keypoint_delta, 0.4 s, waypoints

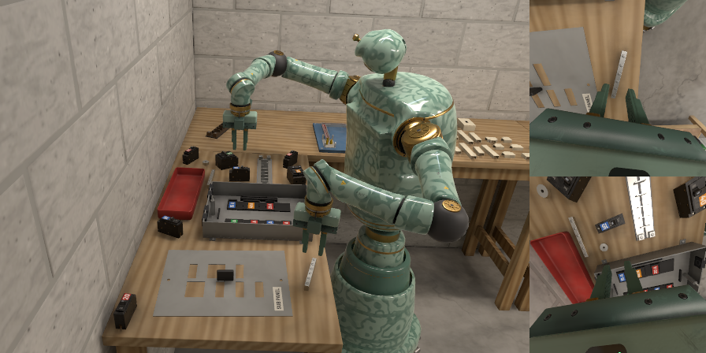R -59 632 1401, 1 100 0, 100 -1 -4, 24. L 156 708 938, 0 100 1, 96 0 -27, 31. Base. Camera 1661, 2 47 88, 100 -4 0

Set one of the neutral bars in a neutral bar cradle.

R400508547498499501498500500 L500500500500500500500500499 B500500500
